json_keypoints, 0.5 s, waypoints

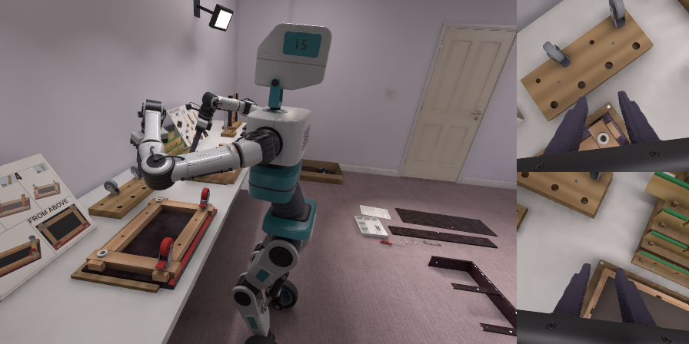R 485 -57 169, 31 15 -94, 43 -90 0, 40. L 531 214 163, 31 -11 -94, -31 -95 1, 49. Base. Camera -173 984 569, 26 -88 -39, -95 -31 6
{"right": {"points": [447.7, -74.7, 281.4, 472.1, -29.7, 168.8, 498.0, -83.5, 168.8]}, "left": {"points": [493.5, 226.9, 276.6, 520.3, 181.3, 163.5, 541.4, 246.6, 163.0]}, "base": [0.0, 0.0, 0.000]}

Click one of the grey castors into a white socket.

{"right": {"points": [447.8, -74.8, 281.3, 472.1, -29.8, 168.8, 498.1, -83.5, 168.7]}, "left": {"points": [623.5, 251.0, 243.3, 673.4, 230.1, 130.9, 652.9, 295.6, 130.6]}, "base": [0.0, 0.1, 0.000]}
